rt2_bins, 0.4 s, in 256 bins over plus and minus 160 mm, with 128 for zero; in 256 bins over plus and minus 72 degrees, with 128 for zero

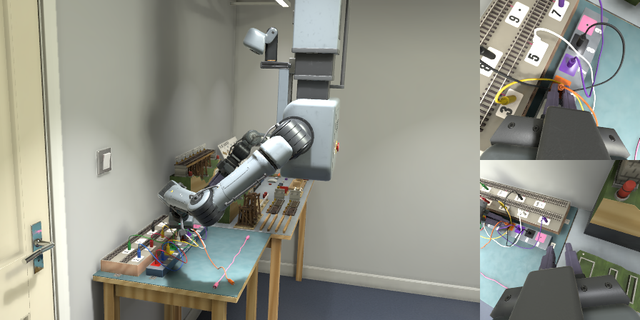R 475 -330 197, 56 32 -77, 51 -86 1, 22. L 508 -36 49, 13 -52 -85, -97 -26 1, 11. Base. Camera -160 1652 735, 24 -95 -20, -97 -25 3

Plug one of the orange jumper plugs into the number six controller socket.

0 128 128 128 128 128 128 194 129 127 130 128 128 128 254 128 128 128
